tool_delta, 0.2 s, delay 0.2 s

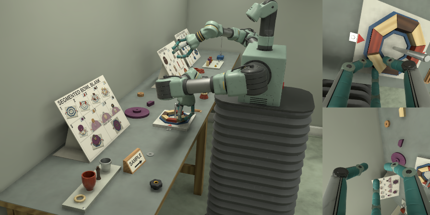R 91 438 1967, -80 58 15, 26 57 -78, 44, tips 0 -30 147, 26 15 147, -26 15 146. L 121 727 1688, -17 98 12, -44 -18 88, 23, tips 0 25 147, 12 -11 144, -13 -11 144. Base. Camera 778, 1 37 93, 100 -1 0

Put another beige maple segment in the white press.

R500500500500500500501t500499500i500501500m500500500 L500497508500500500485t500491497i496506498m503505498 B500500500
